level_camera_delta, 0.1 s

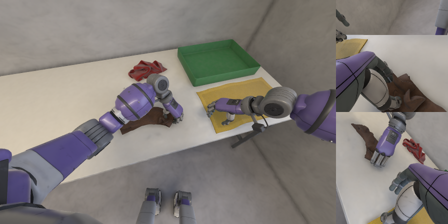R 217 463 255, 0 100 0, -76 0 64, 51, tips 15 14 124, 21 80 125, 4 80 125, -12 80 121. L 12 545 299, -18 98 8, -89 -19 41, 35, tips 15 -22 124, 21 -72 125, 4 -72 125, -13 -72 122. Base. Head 5 58. Camera 564, 0 85 53, 100 0 0

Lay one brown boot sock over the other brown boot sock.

R500500500500500500499t500500500i500500500m500500500r500500500 L497501502499500496492t500496500i500504500m500504500r500506500
